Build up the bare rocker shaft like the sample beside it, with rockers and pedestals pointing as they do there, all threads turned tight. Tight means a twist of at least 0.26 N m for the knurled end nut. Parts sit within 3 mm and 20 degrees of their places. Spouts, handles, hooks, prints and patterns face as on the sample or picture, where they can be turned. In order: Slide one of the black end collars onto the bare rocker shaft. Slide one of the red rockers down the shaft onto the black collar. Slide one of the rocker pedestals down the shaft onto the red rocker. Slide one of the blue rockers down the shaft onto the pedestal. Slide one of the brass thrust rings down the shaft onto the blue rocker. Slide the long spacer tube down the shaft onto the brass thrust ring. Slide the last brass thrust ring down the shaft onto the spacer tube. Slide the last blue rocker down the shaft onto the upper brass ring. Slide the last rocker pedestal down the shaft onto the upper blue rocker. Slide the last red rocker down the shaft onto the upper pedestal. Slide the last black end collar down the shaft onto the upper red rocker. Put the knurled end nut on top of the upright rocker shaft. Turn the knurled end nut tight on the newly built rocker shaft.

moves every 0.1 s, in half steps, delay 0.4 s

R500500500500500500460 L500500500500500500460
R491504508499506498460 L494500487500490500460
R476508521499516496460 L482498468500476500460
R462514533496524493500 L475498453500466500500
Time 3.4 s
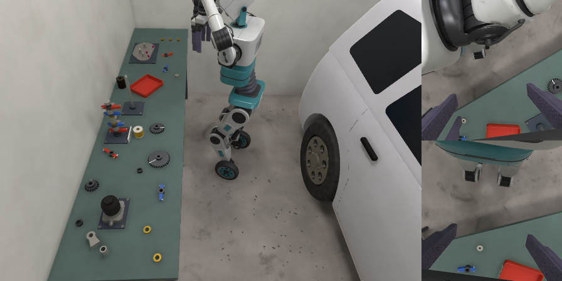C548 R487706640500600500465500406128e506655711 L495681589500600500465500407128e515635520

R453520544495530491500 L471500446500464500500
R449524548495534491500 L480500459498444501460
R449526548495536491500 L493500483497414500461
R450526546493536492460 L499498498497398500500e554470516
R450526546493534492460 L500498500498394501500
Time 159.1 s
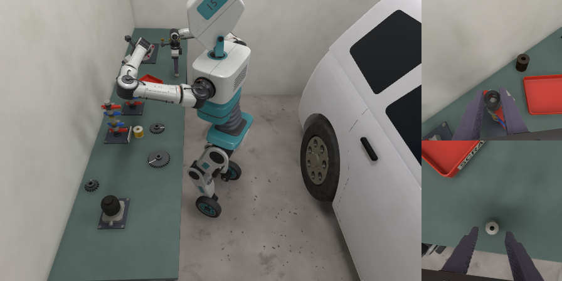C548 R446769663500600500495500600050e520695670 L382714571443577530546500589028e415670476

R498544501 L496522501
R498552501 L496532501
R500546500 L498532501
R501532502 L500526500
R500518500 L500520500
R500508500 L498512501
R500502500
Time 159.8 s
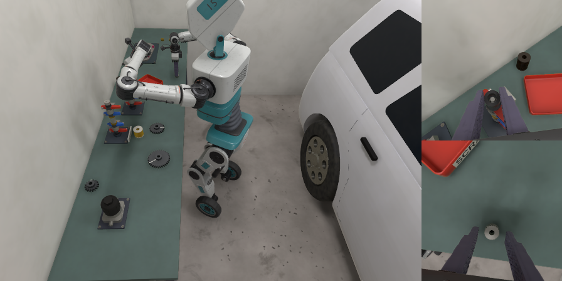C548 R446778663500600500495500600050e519699670 L382719571443577530546500589028e415672476

hold
R500500500500500500460 L498500501500500500515
R500500500500500500460
R500500500500500500460
hold
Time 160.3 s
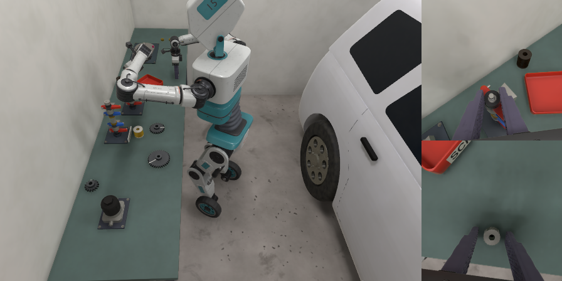C548 R446781663500600500495500600050e519700670 L382723571443577530546500589028e414674476

R500500500500500500463
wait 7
R500474497500502500500 L516482491
R505448490500504500500 L535466482
R518434469500510500500 L558462475e511472485
R531434444499518498500 L577474478
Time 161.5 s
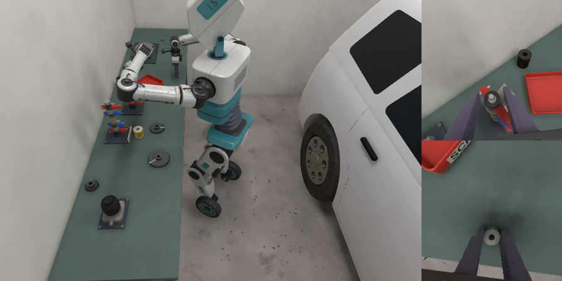C548 R446781663500600500495500600028e519700670 L382723571443577530546500589043e414674476

R538440432499524498500e524472509 L582506500
R540448427499526498500 L579538524
R535458437499522498500 L571560539
R526468451499516498500 L564568545498500501500
R513482473 L556572549500500503500
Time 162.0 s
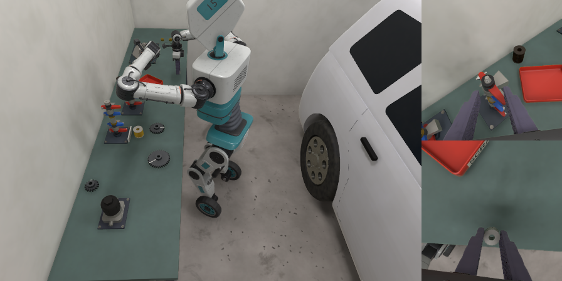C548 R452765652499600500509500600028e524694672 L398717567443576530546499589043e416668475

L551574551501500502500
L543572555e503530585
R500500500500502500500 L540570561e510530587
L540566564
R500500500 L540564564500500497500
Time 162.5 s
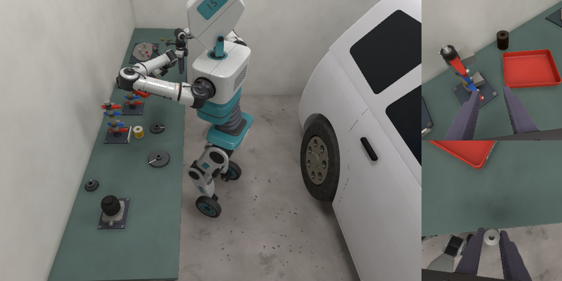C548 R457758641500600500521500598028e526691672 L415735580442575530546500589043e413674498

L532554555
L524540543500502497500
L514522522
L505506506
hold
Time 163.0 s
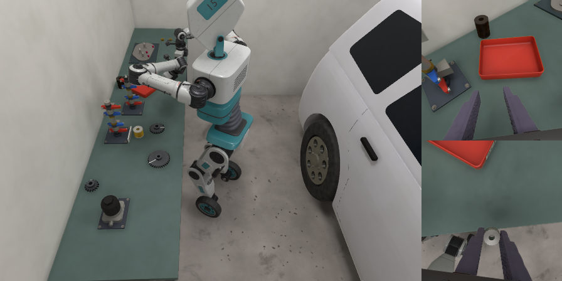C548 R457758641500600500522500598028e526691672 L426753596442576529545500589043e418684520

hold
hold
hold
hold
hold
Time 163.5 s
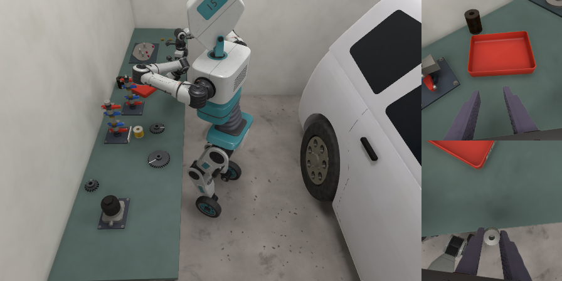C548 R457758641500600500521500598028e526691672 L428756599443577530546500589043e419686523

hold
B500500504
B500500514
B500500527
R499500498500498500500 B500500541
R497500497 L499500498 B500500553
B500500562
B500500568
B500500571
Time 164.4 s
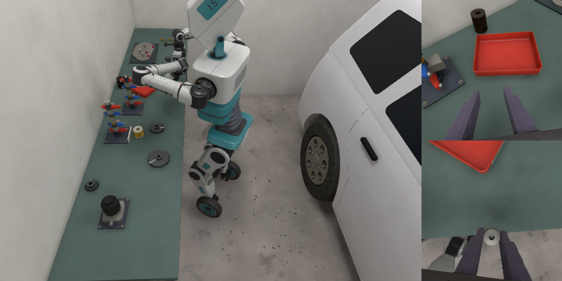C548 R452758637500600500516500599028e515691672 L424756593442577527541500591043e421686515

L502500499 B500500570
B500500566
B500500560
B500500550
B500500538
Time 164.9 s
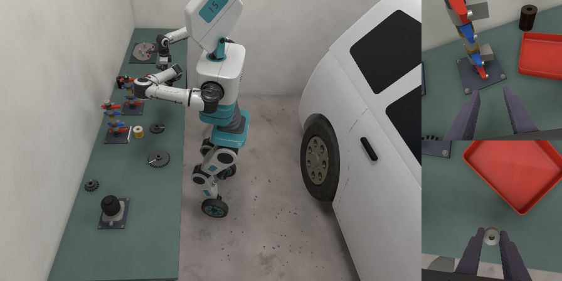C548 R429758614500600500490500599028e481691664 L413756565437577511517500599043e430686487

B500500525
R501500502 L500500503 B500500511
R501500504
hold
R500500500
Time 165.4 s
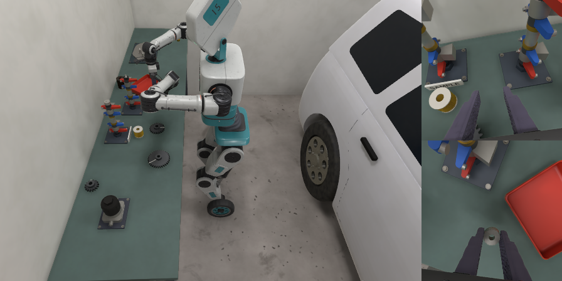C548 R416758594500600500471500596028e460691654 L410756542436577499497499600043e440686471

hold
hold
hold
R508476493502494499500 L491500481500508500500
R514450488502488499500 L481500458500516500500
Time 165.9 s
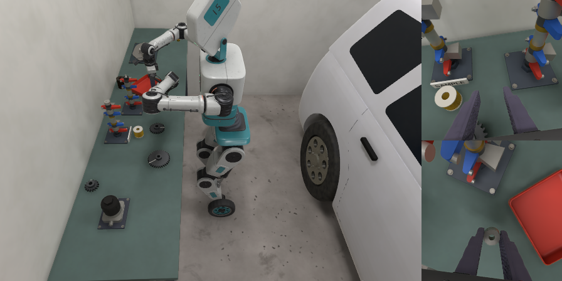C548 R415758593500600500470500595028e460691654 L410756542436577498496500600043e440686471

R505426482502486499500 L473500439500524500500
R491412481500488497500 L469500429500530500500
R477406480500488497500 L467500423500532500500
R465408478500490500500 L467500420500534500500e559484382
R451418471500490503500 L468500421500532500500e565484395
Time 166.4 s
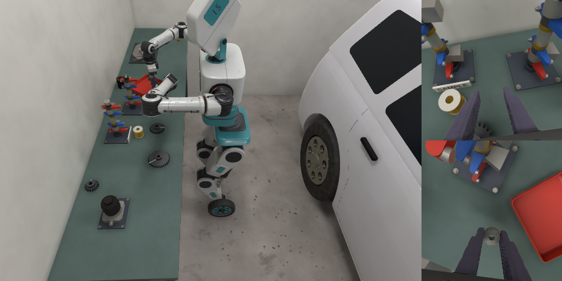C548 R417751591500600501464500593028e458687652 L408756536436577503505500600043e442685458

R443428465500490503500e470444444 L468500424500530500500e565488411
R435436459500492500500e468442433 L473502436499526498500
R426444456498492501500e468448424 L480500453500520500500
R424458455500492503500e470456417 L489500475500512500500
R424466455500492503500e473470412
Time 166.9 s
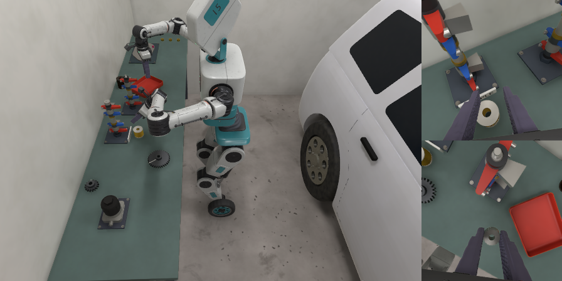C548 R408727584501600500454500589028e450676641 L399756514440577522535500594043e458682427

R436490463500494503500
R455510476500496503500 L500500500
R477514489
hold
hold
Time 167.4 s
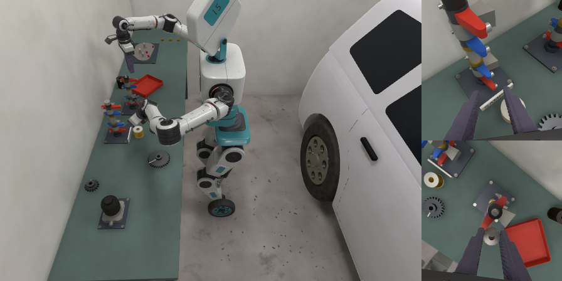C548 R388714572501600500448501585028e442666618 L395756506443577530547500588043e464680421

hold
R499500498500456500500
R499500498500412500500
R500500500500398500500
R500500503500398500500
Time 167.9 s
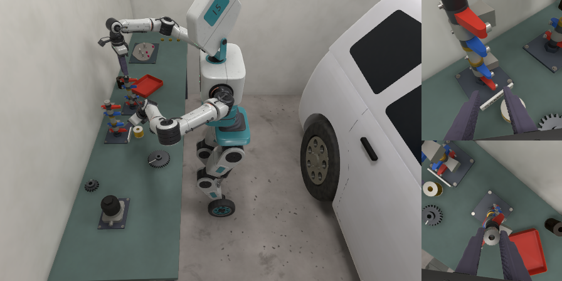C548 R384716570500600500447500584028e441667615 L395756506443577530546500589043e464680421

R500500503500396500500
R500500500500396500500
R500500500500398500500
R502500499500398500500
R500500500500396500500
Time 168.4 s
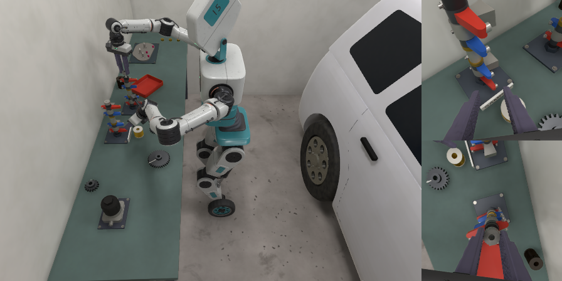C548 R383716570500600500402500518028e440668615 L395756506443577530546500589043e464680421

R500498500500396500500
R500498500500398500500
R500500500500398500500
R500500500500396500500
R500500500501396502500
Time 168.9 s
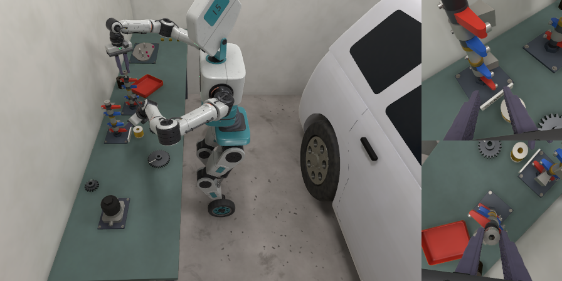C548 R383716570500600500431500428028e440670615 L395756506443577530546500589043e464680421

R500500500501396502500
R500500500500404500500
R500500500500442500500
R500500500500480500500
hold
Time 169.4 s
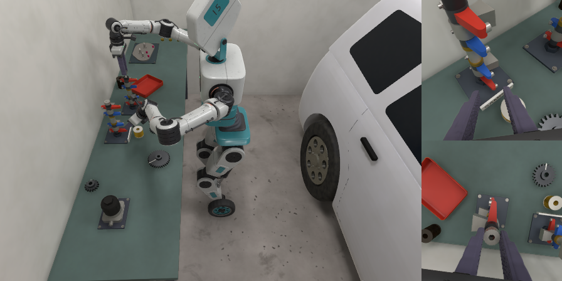C548 R383716570500600500522500403028e440671615 L395756506443577530546500589043e464680421

hold
R499508498
R499514498
R500514500
R501512502
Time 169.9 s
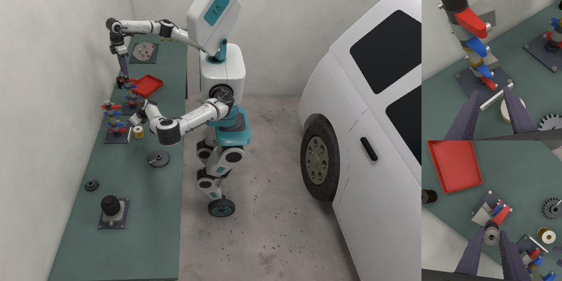C548 R383716570500600500556500417028e440671615 L395756506443577530546500589043e464680421

R500512500
R500510500
hold
hold
R499504498500542500500
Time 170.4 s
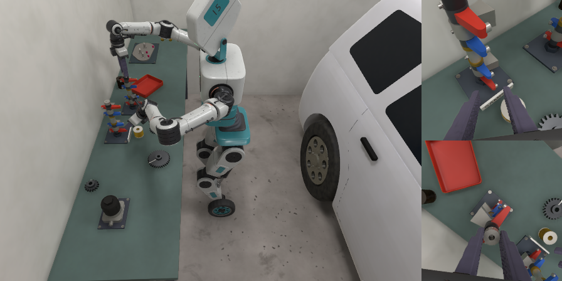C548 R383719570500600500555500417028e439673616 L395756506443577530546500589043e464680421

R499504498500588500500
R499504498500604500500e501494502
R499504498500604500500
R499504498500604500500
R499504498500606500500
